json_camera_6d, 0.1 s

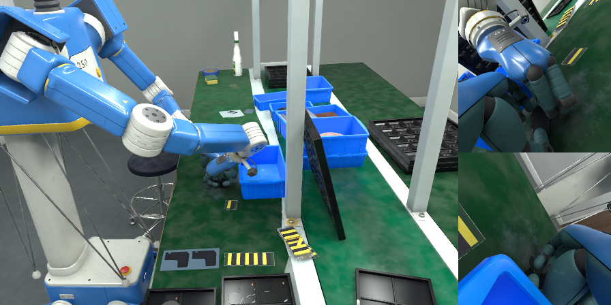R -25 108 1214, 8 70 71, -100 2 9, 4, tips 17 34 104, 18 61 107, 6 43 73. L -29 85 1236, 24 89 38, -90 5 44, 17, tips 17 -24 107, 17 -70 108, 7 -44 74. Base. Camera 1345, -5 -89 -46
{"right": {"position": [-0.025, 0.108, 1.214], "rotation": [-0.052, 0.715, -0.697, -0.996, 0.017, 0.093], "gripper": 0.004, "thumb": [0.017, 0.034, 0.104], "index": [0.018, 0.061, 0.107], "middle": [0.006, 0.043, 0.073]}, "left": {"position": [-0.029, 0.085, 1.236], "rotation": [-0.375, 0.449, -0.811, -0.895, 0.051, 0.443], "gripper": 0.017, "thumb": [0.017, -0.024, 0.107], "index": [0.017, -0.070, 0.108], "middle": [0.007, -0.044, 0.074]}, "base": [0.000, 0.000, 0.000]}

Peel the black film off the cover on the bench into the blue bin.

{"right": {"position": [-0.025, 0.113, 1.216], "rotation": [-0.056, 0.716, -0.696, -0.996, 0.013, 0.093], "gripper": 0.014, "thumb": [0.018, 0.026, 0.109], "index": [0.017, 0.065, 0.109], "middle": [0.006, 0.044, 0.074]}, "left": {"position": [-0.028, 0.086, 1.236], "rotation": [-0.374, 0.448, -0.812, -0.896, 0.050, 0.441], "gripper": 0.018, "thumb": [0.017, -0.024, 0.107], "index": [0.017, -0.070, 0.107], "middle": [0.007, -0.044, 0.074]}, "base": [0.000, 0.000, 0.000]}
